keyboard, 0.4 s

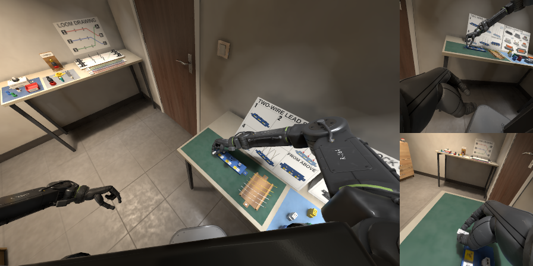R 84 653 397, -41 87 -26, -58 -3 81, 3, tips 13 28 104, 13 49 105, 5 37 61, -8 34 54, -18 33 49. L -351 620 124, 63 59 -51, -60 -5 -80, 8, tips 13 -24 105, 13 -54 105, 5 -37 62, -8 -34 55, -18 -33 50. Base. Camera 695, 0 77 63, 100 0 0

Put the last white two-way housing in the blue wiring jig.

R> a4 r5 s5 i4 q3 x2 L> d16 r1 w14 i2
